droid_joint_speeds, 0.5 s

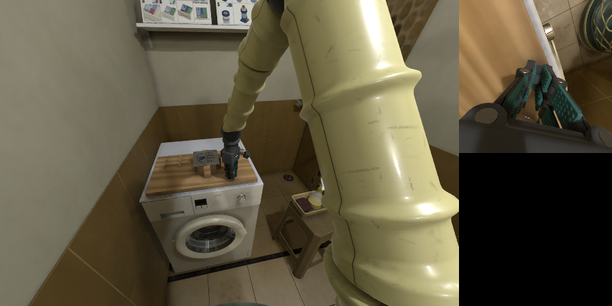R joints 147 -2 1 112 1 -35 139, 688 -202 57, 0 -1 -100, -68 74 0, 11. Torso joints 546. Camera 135 -26 564, 80 -24 -55, -29 -96 0

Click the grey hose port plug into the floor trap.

[0.21, 0.01, 0.01, -0.05, -0.01, -0.26, 0.01, 1.00, 0.000]
